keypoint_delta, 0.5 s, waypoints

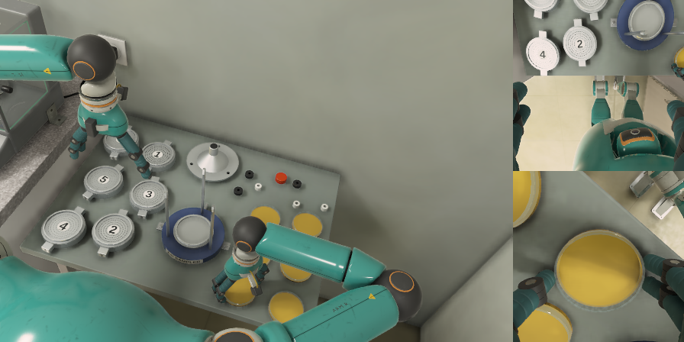R 79 980 499, 1 100 1, -90 1 -44, 81, tips 0 -50 146, 12 49 147, -12 49 147. L -207 654 585, 0 100 0, 95 0 -31, 126, tips 0 75 145, 12 -74 147, -12 -74 147. Base. Camera 999, 9 74 67, 99 -12 0

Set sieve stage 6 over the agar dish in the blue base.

R499451500485500493515499509t500510500i500492499m500492500 L491531541 B500500500
